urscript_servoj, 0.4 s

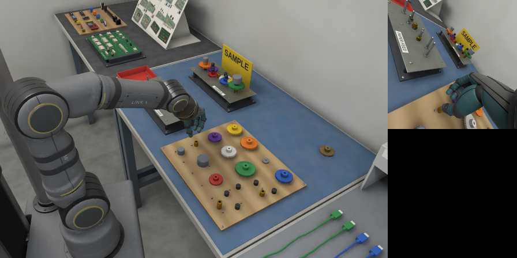R joints -16 -12 11 127 19 29 -25, 376 207 49, 0 0 -100, 78 63 0, 18, tips 12 24 105, 20 55 105, 5 54 105. Torso joints 363. Base. Camera 179 -505 669, 20 74 -64, 97 -25 1
servoj([-0.2768, -0.2136, 0.1937, 2.2221, 0.3398, 0.5142, -0.4415])
rq_move(197)
set_thumb([0.012, 0.024, 0.105])
set_index([0.020, 0.055, 0.105])
set_middle([0.005, 0.054, 0.105])
set_torso([0.363])
set_base([0.000, 0.000, 0.0000])

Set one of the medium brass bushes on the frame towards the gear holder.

servoj([-0.2792, -0.2128, 0.1524, 2.2442, 0.3719, 0.5040, -0.5130])
rq_move(198)
set_middle([0.005, 0.055, 0.105])
